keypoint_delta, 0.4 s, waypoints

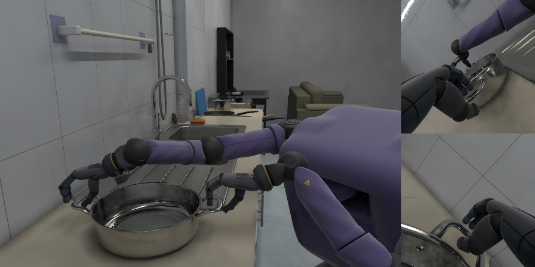R -332 352 761, -41 91 -2, -91 -41 -4, 28, tips 17 18 105, 26 62 107, 7 62 107. L 38 354 726, -49 87 4, 87 49 -7, 28, tips 17 -18 105, 26 -62 106, 7 -62 106. Camera 437, 0 23 97, 100 2 0

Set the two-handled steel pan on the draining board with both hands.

R496513500489495500510504501t500505500i500493500m500493500 L497508500491494500510504499t500495500i500506500m500506500
